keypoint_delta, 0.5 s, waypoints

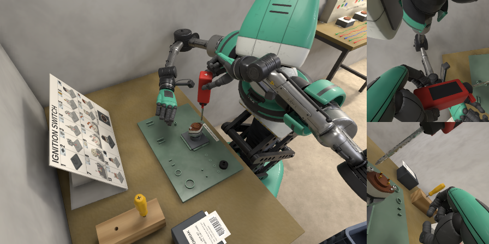R -61 633 555, -19 80 -57, 23 -53 -82, 2, tips 17 34 107, 18 59 108, 6 43 74, -10 40 66, -21 39 59. L 76 442 578, -75 65 12, -17 -1 -99, 36, tips 16 -21 124, 24 -72 126, 6 -72 125, -10 -43 56, -22 -42 51. Base. Camera 745, 0 74 67, 100 0 0

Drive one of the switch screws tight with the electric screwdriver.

R500500500502497497499502504t500500500i500500500m500500500r500500500l500500500 L500503498503499515498499487t502465487i498520495m499516494r500500500l500500500 B500500500
